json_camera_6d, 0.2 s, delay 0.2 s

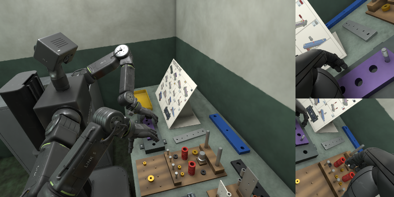R -22 167 619, 9 84 54, 81 -38 45, 81, tips 13 -10 103, 18 89 104, 3 90 105, -11 90 102, -24 88 86. L 6 148 946, 12 90 42, -98 19 -12, 68, tips 13 0 104, 20 -78 105, 5 -83 105, -8 -34 54, -18 -33 48. Base. Camera 680, -9 -84 -54
{"right": {"position": [-0.022, 0.167, 0.619], "rotation": [-0.583, -0.394, 0.710, 0.807, -0.382, 0.451], "gripper": 0.081, "thumb": [0.013, -0.010, 0.103], "index": [0.018, 0.089, 0.104], "middle": [0.003, 0.090, 0.105], "ring": [-0.011, 0.090, 0.102], "little": [-0.024, 0.088, 0.086]}, "left": {"position": [0.006, 0.148, 0.946], "rotation": [0.186, 0.398, -0.898, -0.975, 0.186, -0.120], "gripper": 0.068, "thumb": [0.013, 0.000, 0.104], "index": [0.020, -0.078, 0.105], "middle": [0.005, -0.083, 0.105], "ring": [-0.008, -0.034, 0.054], "little": [-0.018, -0.033, 0.048]}, "base": [0.000, 0.000, 0.000]}

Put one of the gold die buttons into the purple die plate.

{"right": {"position": [-0.020, 0.167, 0.616], "rotation": [-0.580, -0.395, 0.713, 0.808, -0.390, 0.441], "gripper": 0.081, "thumb": [0.013, -0.010, 0.103], "index": [0.018, 0.089, 0.104], "middle": [0.003, 0.090, 0.105], "ring": [-0.011, 0.090, 0.102], "little": [-0.024, 0.088, 0.086]}, "left": {"position": [0.006, 0.142, 0.946], "rotation": [0.185, 0.398, -0.898, -0.975, 0.185, -0.119], "gripper": 0.065, "thumb": [0.013, 0.000, 0.104], "index": [0.020, -0.079, 0.105], "middle": [0.005, -0.078, 0.105], "ring": [-0.009, -0.034, 0.055], "little": [-0.017, -0.033, 0.049]}, "base": [0.000, 0.000, 0.000]}
